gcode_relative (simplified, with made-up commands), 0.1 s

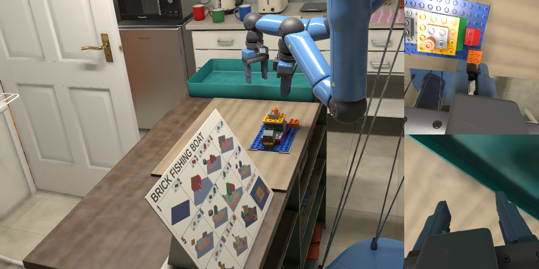R 621 -24 972, 0 0 -100, -31 -95 0, 62. L 361 116 1028, 19 -6 -98, 44 -89 14, 14. Base. Camera -580 1247 1657, 69 -55 -46, -67 -74 -11

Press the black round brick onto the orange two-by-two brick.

T2 G91 G1 X-3.5 Y-9.1 Z-16.6 A0.1 B0.9 C-0.2 S0.0
